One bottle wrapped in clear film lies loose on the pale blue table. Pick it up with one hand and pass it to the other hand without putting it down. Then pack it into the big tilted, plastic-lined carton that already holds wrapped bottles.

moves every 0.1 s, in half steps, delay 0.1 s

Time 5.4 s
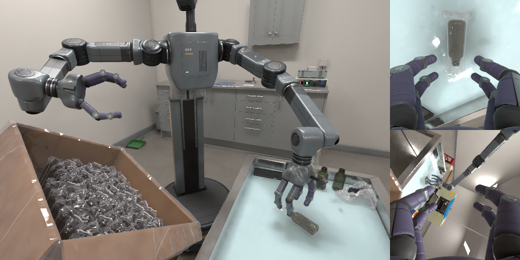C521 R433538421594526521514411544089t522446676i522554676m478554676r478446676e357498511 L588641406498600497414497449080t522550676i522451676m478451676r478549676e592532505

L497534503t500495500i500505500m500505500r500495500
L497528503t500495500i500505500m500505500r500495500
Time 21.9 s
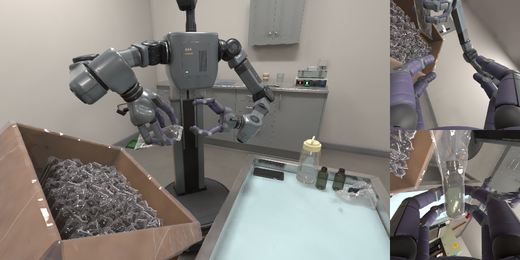C521 R475566404537584539513453587028t522474676i522521675m478522675r478475675e391515467 L498564454406474478514412545090t522554676i522445676m478445676r478555676e604572566

R504522484482478524500t500510497
R503522487482478524500
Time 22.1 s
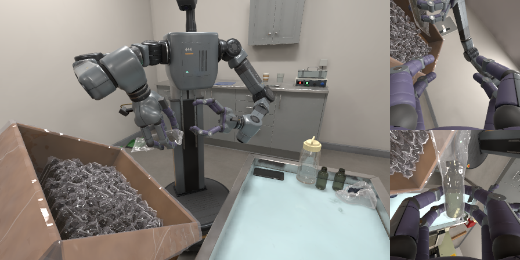C521 R475569402527589536510460591028t522474676i522521675m478522675r478475675e395513465 L498564454406474478514412545090t522554676i522445676m478445676r478555676e604572566

R503524487484476523500
R503524487484476523500
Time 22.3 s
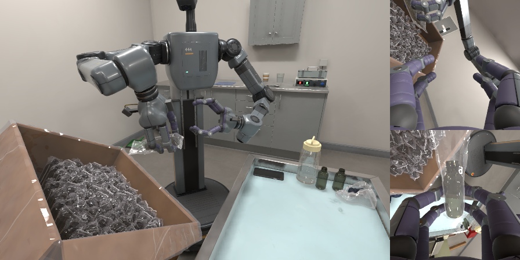C521 R475571400516594532505467594028t522474676i522521675m478522675r478475675e398512463 L498564454406474478514412545090t522554676i522445676m478445676r478555676e604572566

R503526487482478524500
R501526487482478524500
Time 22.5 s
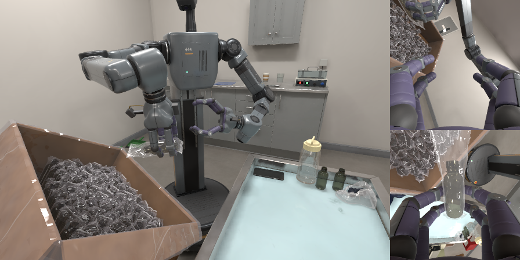C521 R475574398505596527499473596028t522474676i522521675m478522675r478475675e401511461 L498564454406474478514412545090t522554676i522445676m478445676r478555676e604572566

R501526489484478523500
R499528490484476523500
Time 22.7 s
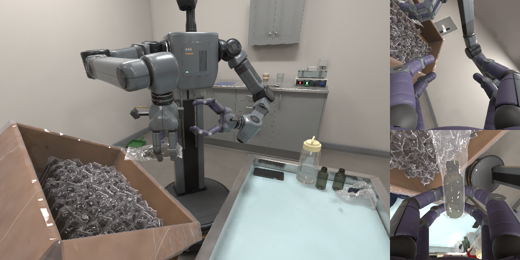C521 R474577397494598521493479598028t522474676i522521675m478522675r478476675e404510459 L498564454406474478514412545090t522554676i522445676m478445676r478555676e604572566

R499528490482476524500
R499530490481478522500
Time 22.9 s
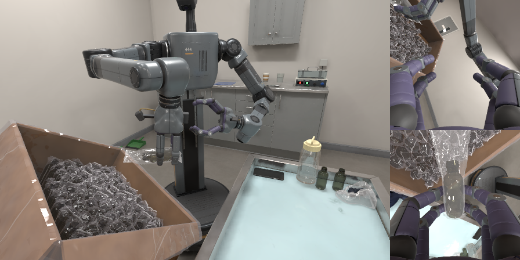C521 R474581395484598513485484598028t522474676i522521675m478522675r478476675e406509458 L498564454406474478514412545090t522554676i522445676m478445676r478555676e604572566

R497532490483478521500
R495534491484476523500
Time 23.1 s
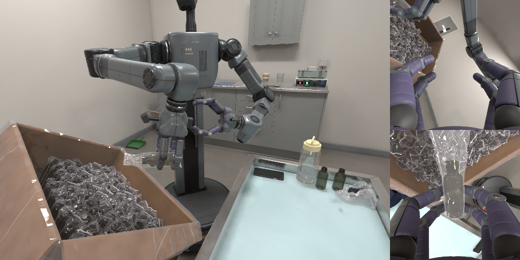C521 R473584394475597505478489597028t522475676i522521675m478522675r478476675e408509458 L498564454406474478514412545090t522554676i522445676m478445676r478555676e604572566

R497536490484476523500
R495540491484478523500
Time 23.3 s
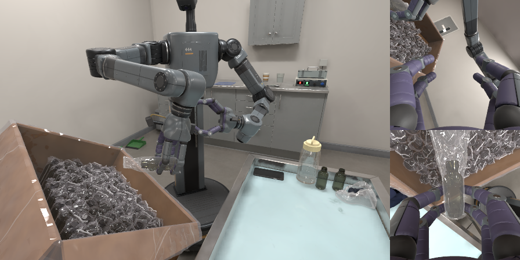C521 R473588392466594496470493595028t522475676i522521675m478522675r478476675e410509457 L498564454406474478514412545090t522554676i522445676m478445676r478555676e604572566

R493542491484478523500
R492546492483478521500
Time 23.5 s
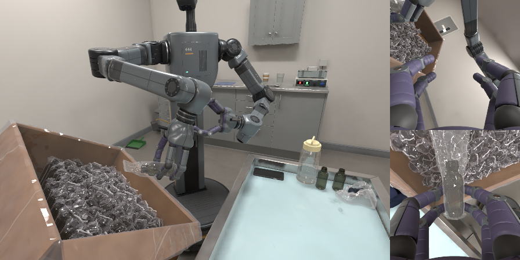C521 R472592391459590488463496593028t522475676i522521675m478522675r478476675e412509456 L498564454406474478514412545090t522554676i522445676m478445676r478555676e604572566

R487548491484480519500
R481558491489486513500
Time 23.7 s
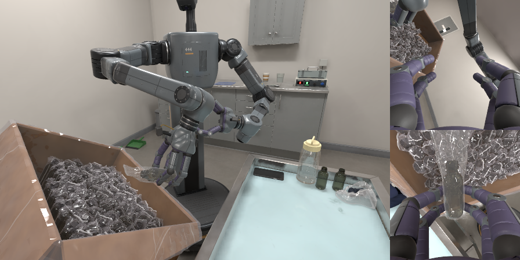C521 R470597389453586479455498590028t522475676i522521675m478522675r478476675e414510456 L498564454406474478514412545090t522554676i522445676m478445676r478555676e604572566

R479566491493492506500
R477566492
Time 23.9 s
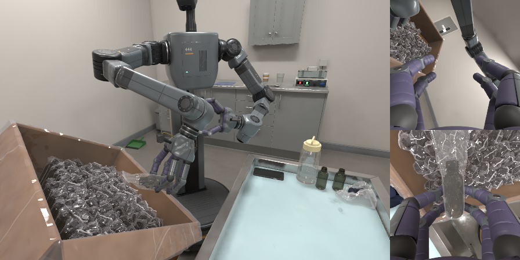C521 R468604388451583474451499587028t522475676i522521675m478522675r478476675e414512456 L498564454406474478514412545090t522554676i522445676m478445676r478555676e604572566

R478560494500500500500
R479552493e504514501
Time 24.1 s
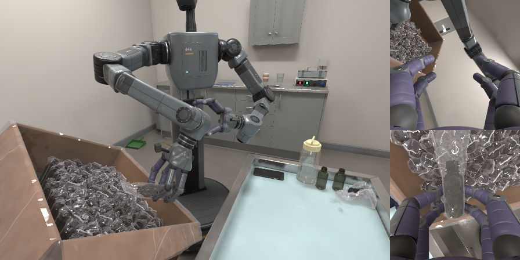C521 R466611387450582473451499587028t522474676i522521675m478522675r478476675e415515456 L498564454406474478514412545090t522554676i522445676m478445676r478555676e604572566

R482546495
R484538496
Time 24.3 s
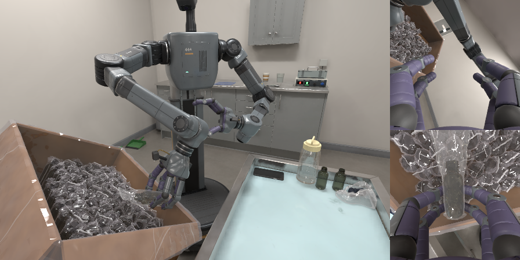C521 R463617386450582473451499587028t522475676i522521675m478522675r478476675e415516456 L498564454406474478514412544090t522554676i522445676m478445676r478555676e604572566

R487534497
R491526496
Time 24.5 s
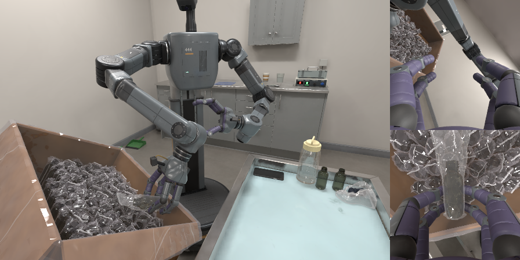C521 R462621386450582473451499587028t522475676i522521675m478522675r478476675e416518456 L498564454406474478514412545090t522554676i522445676m478445676r478555676e604572566

R494518500
R496510501
